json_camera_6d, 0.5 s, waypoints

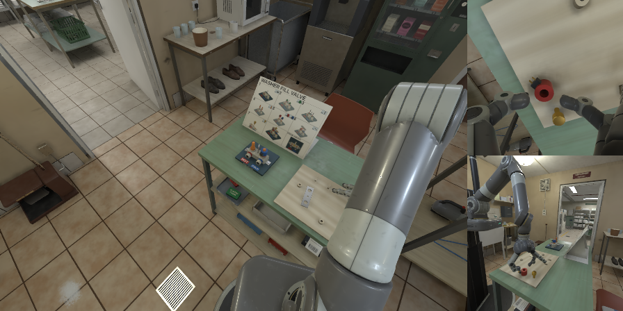R 532 242 863, 0 62 78, -43 -71 56, 47, tips 0 -36 158, 30 125 157, 0 34 160, -30 125 157. Base. Camera 877, 0 -63 -78
{"arm": {"position": [0.532, 0.242, 0.863], "rotation": [-0.904, 0.333, -0.267, -0.427, -0.707, 0.564], "gripper": 0.047, "thumb": [0.000, -0.036, 0.158], "index": [0.030, 0.125, 0.157], "middle": [0.000, 0.034, 0.160], "ring": [-0.030, 0.125, 0.157]}, "base": [0.000, 0.000, 0.000]}

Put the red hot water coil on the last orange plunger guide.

{"arm": {"position": [0.532, 0.249, 0.870], "rotation": [-0.905, 0.333, -0.266, -0.426, -0.707, 0.565], "gripper": 0.042, "thumb": [0.000, -0.037, 0.159], "index": [0.030, 0.126, 0.157], "middle": [0.000, 0.031, 0.160], "ring": [-0.030, 0.125, 0.156]}, "base": [0.000, 0.000, 0.000]}
